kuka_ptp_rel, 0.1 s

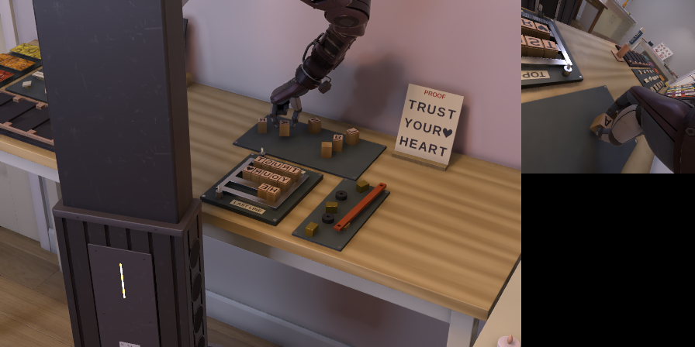R joints 47 41 -97 62 -54 46 69, 384 -187 864, 0 0 -100, -23 97 0, 9, tips 13 23 104, 13 54 105, 5 36 58, -9 34 52, -17 33 47. Torso joints 898. Base. Camera -1359 -616 1858, 81 23 -53, 27 -96 -1

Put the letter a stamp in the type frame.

PTP_REL {A1 1.55, A2 2.42, A3 -1.49, A4 5.28, A5 -2.13, A6 0.00, A7 1.29}
GRIP(0.0)
SET_middle({middle_x 0.0, middle_y 0.0, middle_z -1.6})
SET_ring({ring_x 0.1, ring_y 0.0, ring_z -1.1})
SET_little({little_x -0.5, little_y 0.0, little_z -1.0})
